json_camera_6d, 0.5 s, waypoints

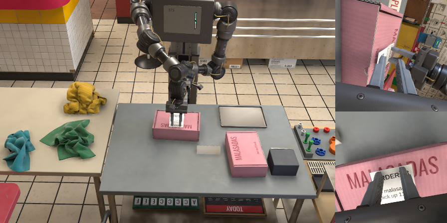R 45 64 1893, -2 90 44, -100 -5 7, 30. L 97 -42 1979, -8 85 -52, -3 -53 -85, 19. Camera 2092, 0 -78 -62
{"right": {"position": [0.045, 0.064, 1.893], "rotation": [-0.081, 0.437, -0.896, -0.997, -0.052, 0.065], "gripper": 0.030}, "left": {"position": [0.097, -0.042, 1.979], "rotation": [0.996, 0.055, -0.067, -0.028, -0.526, -0.850], "gripper": 0.019}}

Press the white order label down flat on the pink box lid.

{"right": {"position": [0.047, 0.041, 1.909], "rotation": [-0.082, 0.438, -0.895, -0.997, -0.051, 0.066], "gripper": 0.030}, "left": {"position": [0.204, -0.066, 1.960], "rotation": [0.996, 0.057, -0.066, -0.026, -0.524, -0.851], "gripper": 0.059}}
